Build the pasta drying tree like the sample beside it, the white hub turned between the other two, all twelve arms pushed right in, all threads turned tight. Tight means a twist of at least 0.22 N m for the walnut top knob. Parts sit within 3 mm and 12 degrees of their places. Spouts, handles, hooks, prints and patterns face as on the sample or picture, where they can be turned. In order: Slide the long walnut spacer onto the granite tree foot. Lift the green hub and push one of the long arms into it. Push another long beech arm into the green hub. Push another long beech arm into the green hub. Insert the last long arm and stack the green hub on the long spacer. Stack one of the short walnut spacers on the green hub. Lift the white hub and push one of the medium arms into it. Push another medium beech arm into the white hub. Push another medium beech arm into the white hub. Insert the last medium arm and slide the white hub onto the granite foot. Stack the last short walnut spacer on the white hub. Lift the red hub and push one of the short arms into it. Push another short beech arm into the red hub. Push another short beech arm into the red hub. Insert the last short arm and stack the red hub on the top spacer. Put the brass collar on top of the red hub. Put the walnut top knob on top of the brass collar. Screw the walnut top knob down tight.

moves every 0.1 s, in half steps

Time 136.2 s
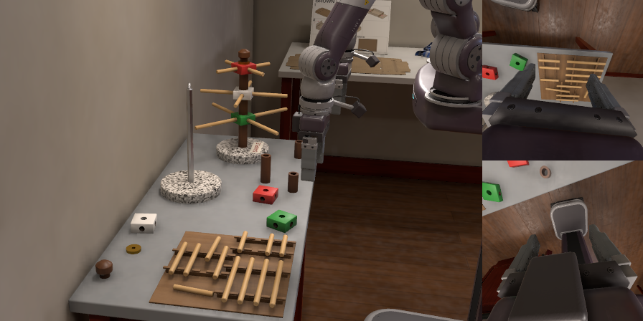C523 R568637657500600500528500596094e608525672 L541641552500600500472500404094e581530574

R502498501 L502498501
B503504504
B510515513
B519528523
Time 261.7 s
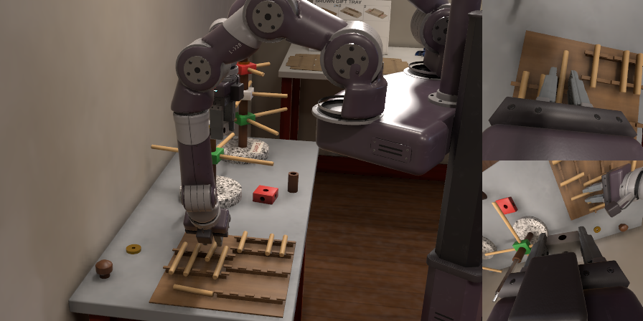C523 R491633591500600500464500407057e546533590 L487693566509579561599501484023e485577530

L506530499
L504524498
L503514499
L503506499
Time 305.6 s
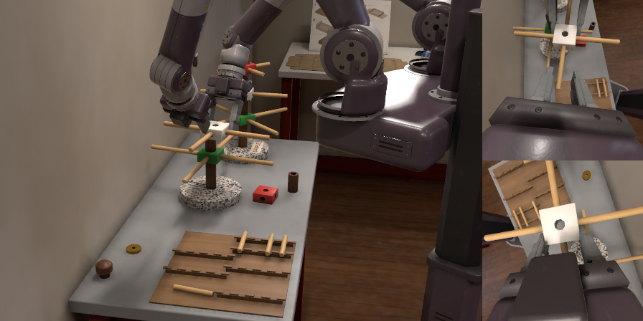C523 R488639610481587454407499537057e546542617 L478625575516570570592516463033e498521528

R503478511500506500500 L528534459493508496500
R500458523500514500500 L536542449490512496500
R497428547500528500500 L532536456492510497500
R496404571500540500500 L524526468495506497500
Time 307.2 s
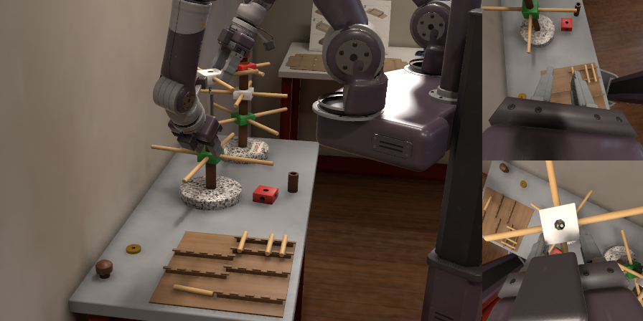C523 R485615647455587479457499590057e559526626 L485634563525573564589510455033e494526524

R503502499
R503508499497500501500
R503514499
R503520499497500501500
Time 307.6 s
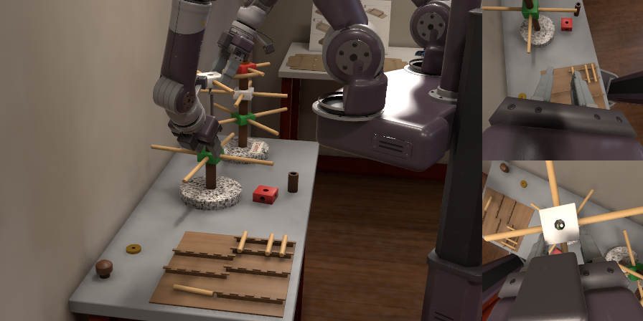C523 R485617647455586478457500590057e559528626 L485634563525573564589510455033e494526524

R503522499
R503522499
R503520499
R503520499
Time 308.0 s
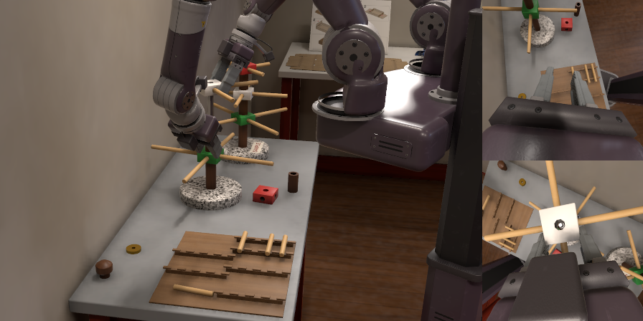C523 R485623647455586477457501590057e557531627 L485634563525573564589510455033e494526524

R503516499
R503510499
R503502499
hold
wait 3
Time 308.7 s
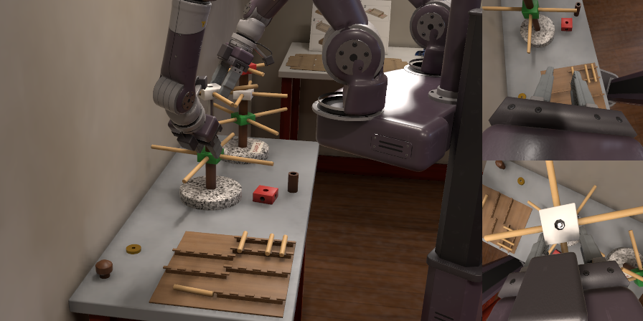C523 R485625646455586478457501590057e557533628 L485634563525573564589510455033e494526524

hold
hold
R504508498
R504522498
R503548499
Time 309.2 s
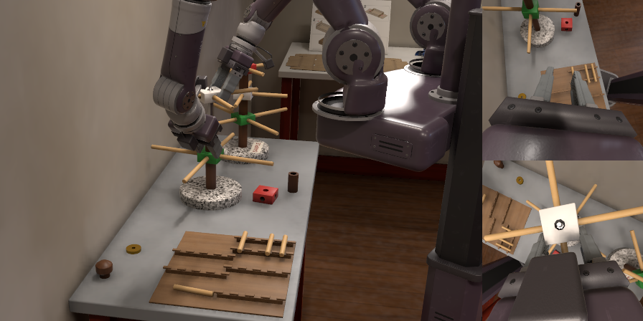C523 R485628646454586478457500590057e556534628 L485634563525573564589510455033e494526524

R503570499
R503580499
R503580499
R503562499
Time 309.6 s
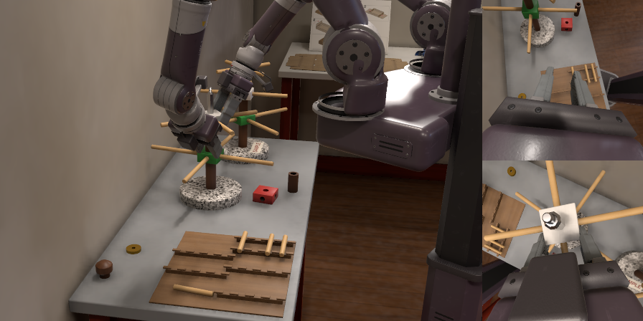C523 R485645647455586477457501590057e553546630 L485634564524573564589510455033e494526524

R503538499
R503520499
R503510499
hold
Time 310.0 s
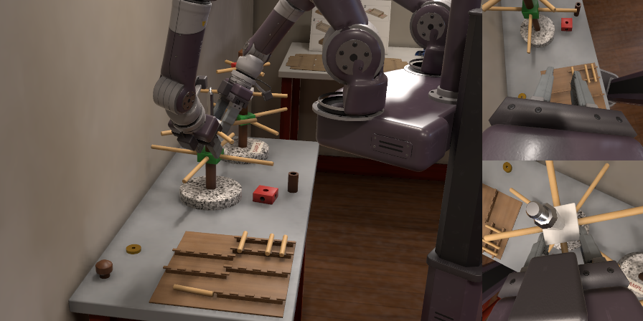C523 R485649647454586478457500590057e552551631 L485634563524573564589510455033e494526524

hold
hold
R504500498501500498515
hold
hold
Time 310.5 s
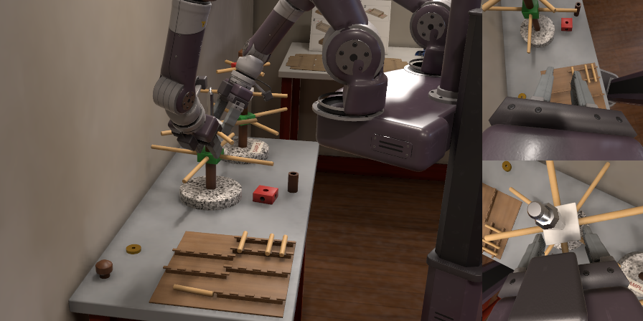C523 R485650646455587478457500590072e552551631 L485634563525573564589510455033e494527524

hold
R506490501
R513478506
R530460512500498500500
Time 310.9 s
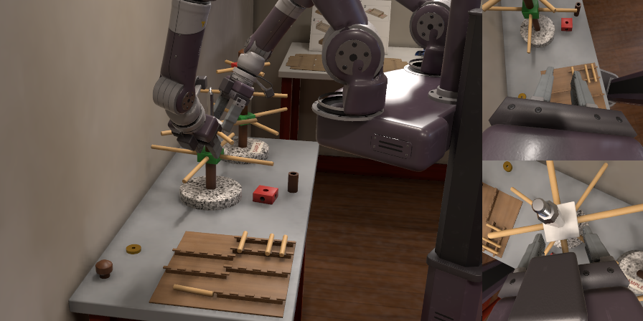C523 R487647647455587478457500590072e553549631 L485634563525573564589510455033e494526524

R551444517500492500500
R577444524501478498500
R607456528502462497500
R624478532505452496477
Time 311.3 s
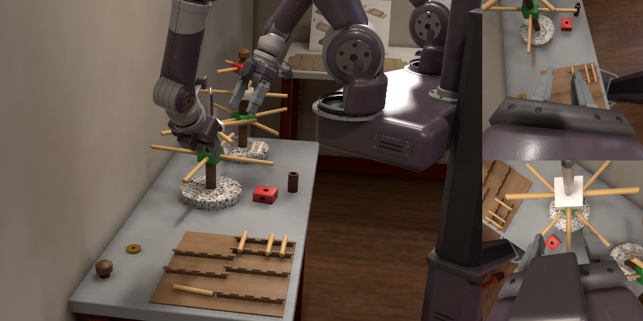C523 R505636652461587471440499580072e562538634 L485634563525573564589510455033e494527524

R628504532505448496500
R619538529503452495500
R605574525503458495500
R586602520505464496500
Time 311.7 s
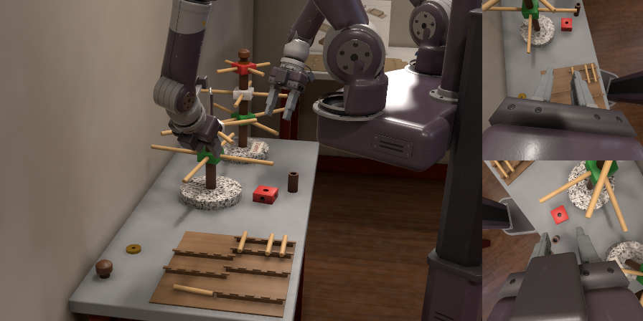C523 R529647658474589463417499556049e570541643 L485634563524573564589510455033e494527524

R570618515505472496500
R556624511502478497500
R547624508504482498500
R535604505504486498500
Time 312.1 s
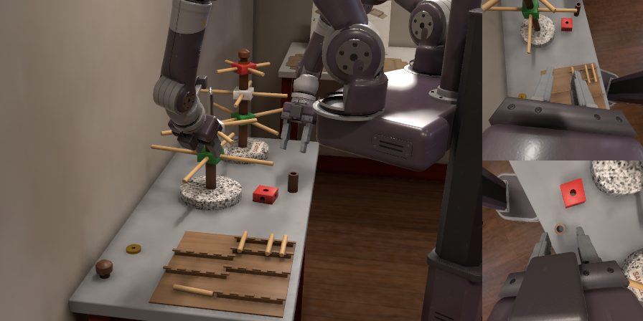C523 R540673661482590460409500542049e572562650 L485634564524573564589510455033e494526524

R519570500503492499500
R509540496
hold
hold
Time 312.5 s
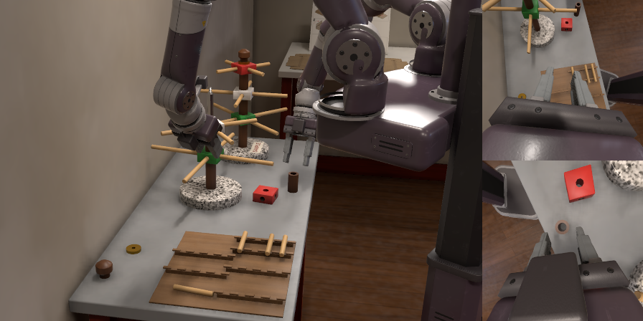C523 R541681661483590460408500540049e572571651 L485634564524573564589510455033e494526524

hold
R501500498
hold
R501500498
R501500498
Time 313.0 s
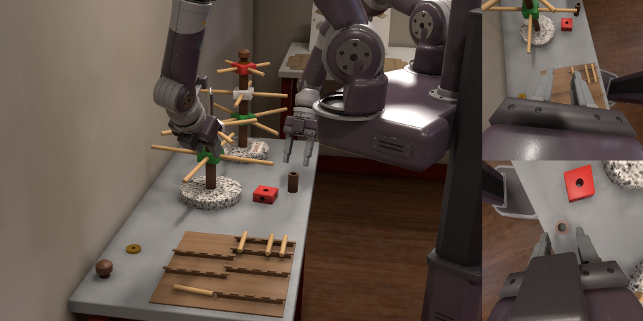C523 R541681660483590461408500540049e572571650 L485634564525573564589510455033e494527524

hold
hold
R499506497
R498516492
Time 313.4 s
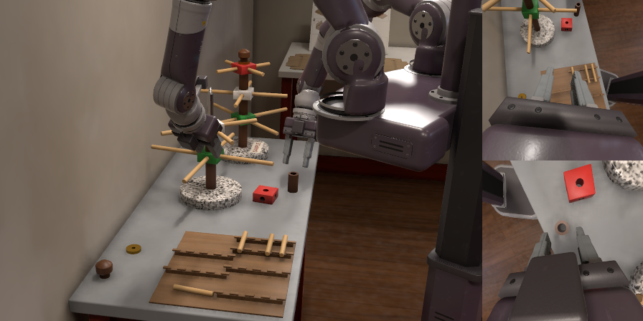C523 R541682660483590461408500540049e572572650 L485634564524573564589510455033e494526524

R495528485
R495536481502500501500
R495536481
R496532483
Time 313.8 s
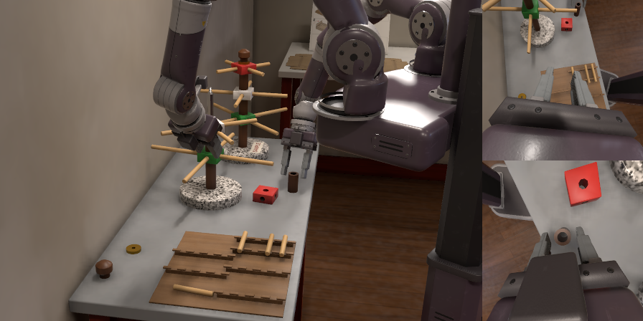C523 R539690657483591461408500540049e571578649 L485634564524573564589510455033e494526524

R496522488
R498514492
hold
hold
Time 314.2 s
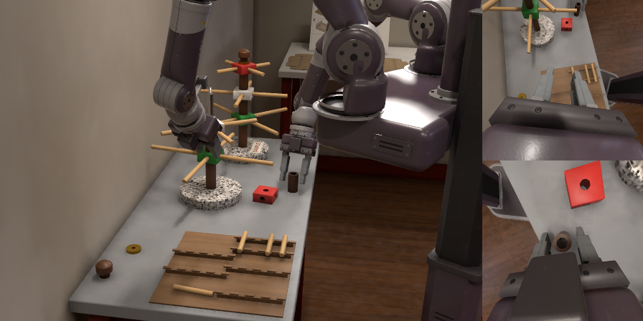C523 R539693655483591461408499540049e570582648 L485634564524573564589510455033e494526524

R503498499500500500460
R503498499500500500460
R501498498500500500460
R501498498500500500490
R501498498500500500490
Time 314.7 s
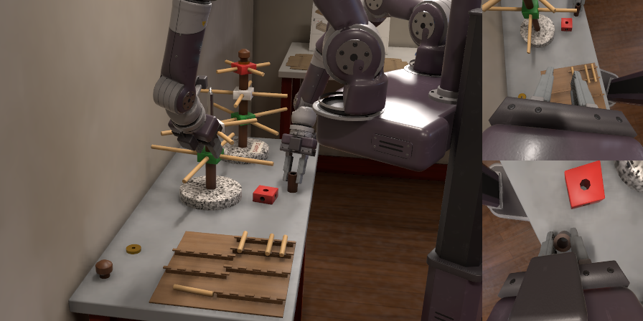C523 R539693655483591461408500540029e570582648 L485634564525573564589510455033e494527524

R503498499500500500490
hold
hold
R500498500
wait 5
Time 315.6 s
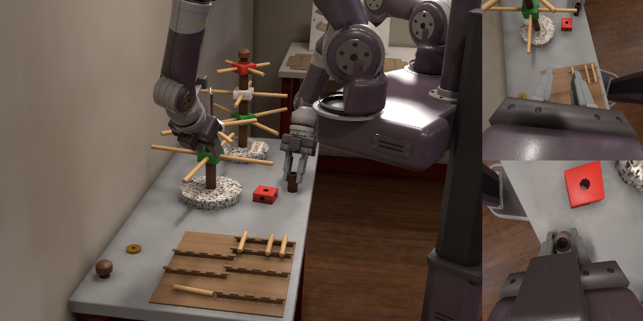C523 R539693655483591461408500540029e570582648 L485634564524573564589510455033e494526524

R503496499
hold
hold
hold
R501486498
